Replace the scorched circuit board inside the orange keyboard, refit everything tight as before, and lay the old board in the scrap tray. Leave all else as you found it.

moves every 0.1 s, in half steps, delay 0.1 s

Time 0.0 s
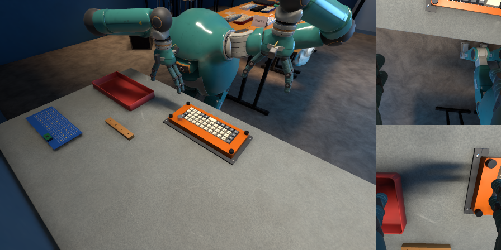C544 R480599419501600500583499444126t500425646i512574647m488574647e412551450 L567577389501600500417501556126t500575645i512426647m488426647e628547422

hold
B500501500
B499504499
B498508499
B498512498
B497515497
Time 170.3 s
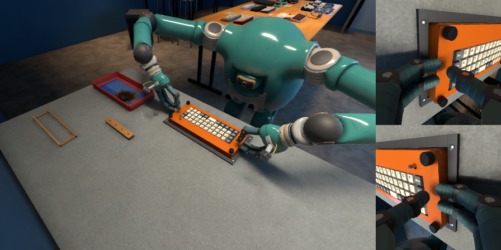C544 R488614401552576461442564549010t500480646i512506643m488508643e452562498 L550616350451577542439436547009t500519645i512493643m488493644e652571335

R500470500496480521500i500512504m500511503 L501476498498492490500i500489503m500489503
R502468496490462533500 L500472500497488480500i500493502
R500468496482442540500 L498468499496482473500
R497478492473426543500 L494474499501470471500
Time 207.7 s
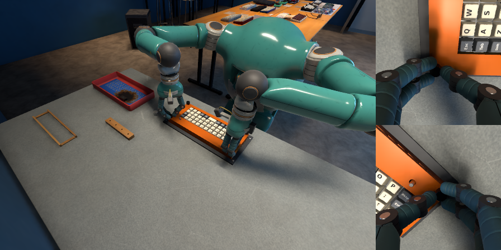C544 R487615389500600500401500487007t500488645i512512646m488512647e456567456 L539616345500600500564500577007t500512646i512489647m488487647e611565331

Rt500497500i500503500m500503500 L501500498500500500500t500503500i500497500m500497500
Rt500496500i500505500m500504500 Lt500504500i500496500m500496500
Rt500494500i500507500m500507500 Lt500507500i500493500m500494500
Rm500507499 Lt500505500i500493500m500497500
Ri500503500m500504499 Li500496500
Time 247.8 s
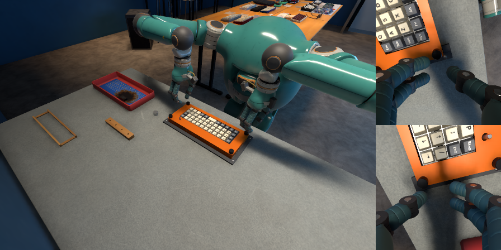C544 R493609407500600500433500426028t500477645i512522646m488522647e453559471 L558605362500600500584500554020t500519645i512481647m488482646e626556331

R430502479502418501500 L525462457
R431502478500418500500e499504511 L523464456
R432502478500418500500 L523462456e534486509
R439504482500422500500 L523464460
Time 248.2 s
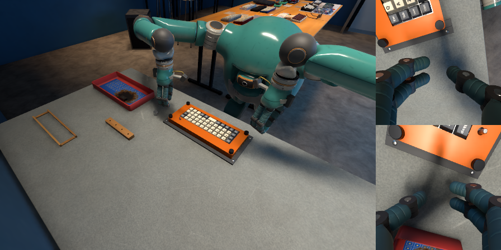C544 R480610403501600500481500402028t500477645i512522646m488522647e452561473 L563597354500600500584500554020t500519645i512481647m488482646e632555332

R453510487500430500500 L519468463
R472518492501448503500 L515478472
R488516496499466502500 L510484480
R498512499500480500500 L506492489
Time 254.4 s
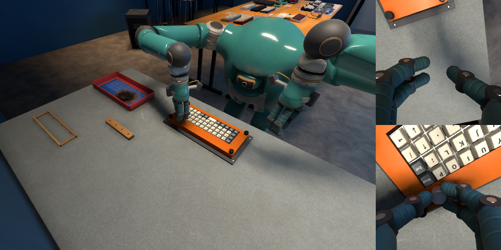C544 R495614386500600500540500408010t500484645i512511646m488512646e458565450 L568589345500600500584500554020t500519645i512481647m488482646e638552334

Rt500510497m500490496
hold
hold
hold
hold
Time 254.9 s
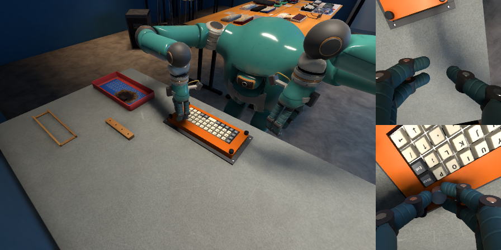C544 R495613386500600500540500408013t500482645i512512646m488513646e458565450 L568589345500600500584500554020t500519645i512481647m488482646e638552334

Rt500507497i500496498m500493497
Rt500502499i500499499m500498499
Rt500499500i500501500m500501500
Rt500498500i500502500m500502500
Rt500497500i500503500m500503500
Rt500497500i500503500m500503500
hold
Rt500501500i500504500m500503500
R500498500t500501500
R500490500
R499482497i500502500
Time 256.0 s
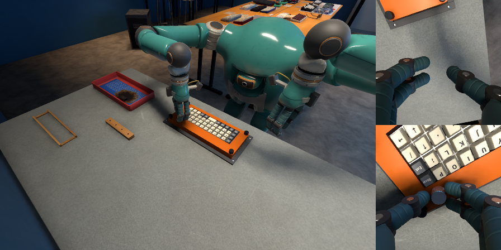C544 R495613386500600500540500408019t500481645i512517646m488517646e458565450 L568589345500600500584500554020t500519645i512481647m488482646e638552334

R499478497m500501500
R503480495i500501500
R507490486
R510498476
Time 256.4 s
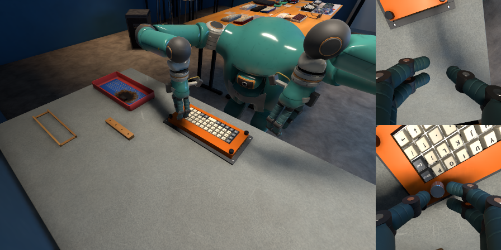C544 R496609385500600500540500408020t500481645i512518646m488518646e459563448 L568589345500600500584500554020t500519645i512481647m488482646e638552334

R508506480i500500501
R506510488
R503510495
R501510498
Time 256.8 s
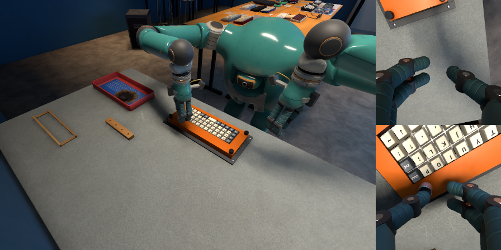C544 R497610381500600500540500408021t500481645i512518647m488518646e461564445 L568589345500600500584500554020t500519645i512481647m488482646e638552334

R500512500
R500516500
R500520500t500499501
R500522500500500500500
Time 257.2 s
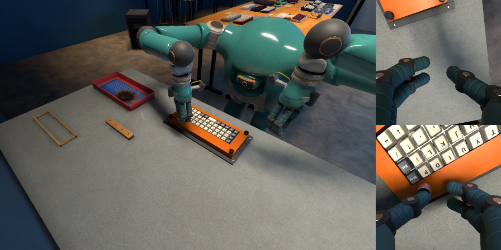C544 R497611381500600500540500408020t500482645i512518647m488518646e461564445 L568589345500600500584500554020t500519645i512481647m488482646e638552334

R500524500t500498502
R498526499t500497502
R498528499
R499528497t500496503
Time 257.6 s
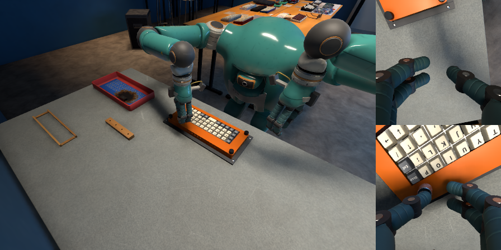C544 R497611381499600500540501408019t500482644i512518647m488518646e461565445 L568589345500600500584500554020t500519645i512481647m488482646e638552334

R499530497
Rt500496503
Rt500495504
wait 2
R498532499t500495503
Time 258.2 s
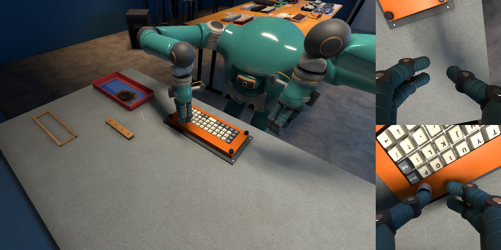C544 R497611381499600501540501408020t500482645i512518647m488518646e461565445 L568589345500600500584500554020t500519645i512481647m488482646e638552334

R498528499t500493503i500502500m500502501
R498512499t500492503
R497490501
R493462510t500492503m500501500
R485436519t500498500
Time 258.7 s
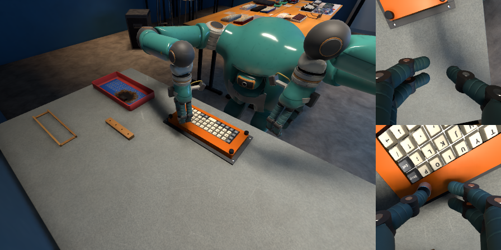C544 R497607381500600501540501408028t500475648i512520647m488520647e461563445 L568589344500600500584500554020t500519645i512481647m488482646e638552334

R474438536t500503498e486466536
R465450550t500505498e480464555
R463462550e483458559
R468470544t500502499e487470552
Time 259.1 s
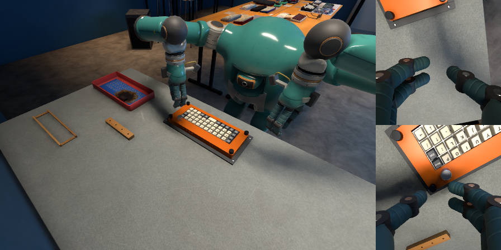C544 R490596391500600500540500408025t500478646i512520647m488520647e457555456 L568589345500600500584500554020t500519645i512481647m488482646e638552334

R477476531e491484534
R488490519e494496520
R494496508e498498508
Re500500500
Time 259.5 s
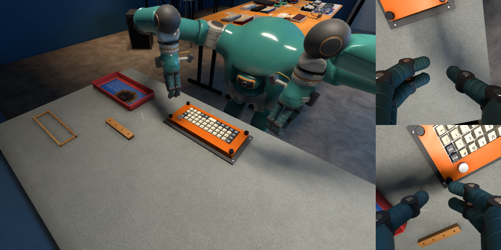C544 R487593395500600500540500408024t500479646i512520647m488520647e456553461 L568589345500600500584500554020t500519645i512481647m488482646e638552334

hold
hold
hold
hold
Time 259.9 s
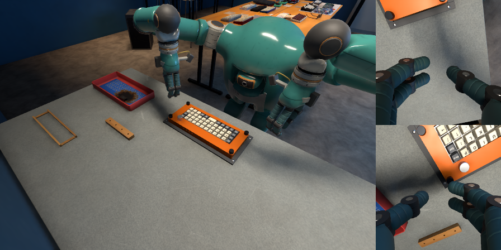C544 R487593396500600500540500408024t500479645i512520647m488520647e456553462 L568589345500600500584500554020t500519645i512481647m488482646e638551334

hold
hold
hold
hold
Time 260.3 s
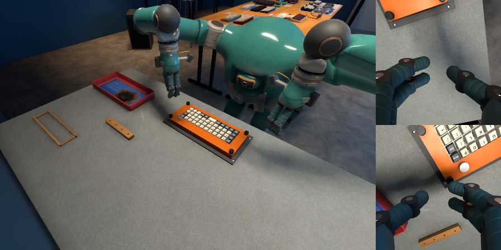C544 R487593396500600500540500408024t500479645i512520647m488520647e456553462 L568589345500600500584500554020t500519645i512481647m488482646e638551334

hold
hold
hold
hold
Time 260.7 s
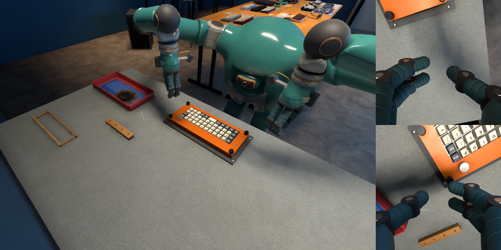C544 R487593396500600500540500408024t500479645i512520647m488520647e456553462 L568589345500600500584500554020t500519645i512481647m488482646e638551334

done
